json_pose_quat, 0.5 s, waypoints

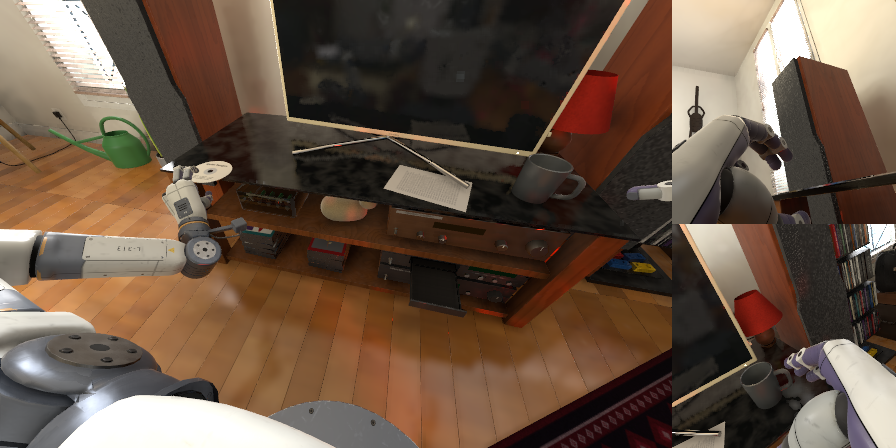R 512 -239 641, 62 59 -51, 73 -67 12, 96, tips 15 -12 123, 21 106 124, 4 106 125, -13 107 122, -28 104 102. L 466 567 447, 78 57 -26, -1 -40 -92, 49, tips 15 -15 125, 24 -79 125, 7 -79 125, -10 -40 66, -22 -39 60. Base. Head 24 43. Camera 126 33 793, 67 29 -68, 40 -92 0
{"right": {"position": [0.512, -0.239, 0.641], "rotation": [0.152, -0.782, -0.378, -0.473], "gripper": 0.096, "thumb": [0.015, -0.012, 0.123], "index": [0.021, 0.106, 0.124], "middle": [0.004, 0.106, 0.125], "ring": [-0.013, 0.107, 0.122], "little": [-0.028, 0.104, 0.102]}, "left": {"position": [0.466, 0.567, 0.447], "rotation": [0.491, -0.755, 0.241, -0.361], "gripper": 0.049, "thumb": [0.015, -0.015, 0.125], "index": [0.024, -0.079, 0.125], "middle": [0.007, -0.079, 0.125], "ring": [-0.010, -0.040, 0.066], "little": [-0.022, -0.039, 0.060]}, "base": [0.000, 0.000, 0.000], "head": [0.410, 0.751]}

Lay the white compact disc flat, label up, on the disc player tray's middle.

{"left": {"position": [0.480, 0.613, 0.443], "rotation": [0.626, -0.629, 0.327, -0.325], "thumb": [0.015, -0.015, 0.124], "index": [0.024, -0.080, 0.125], "little": [-0.021, -0.039, 0.060]}, "head": [0.409, 0.750]}
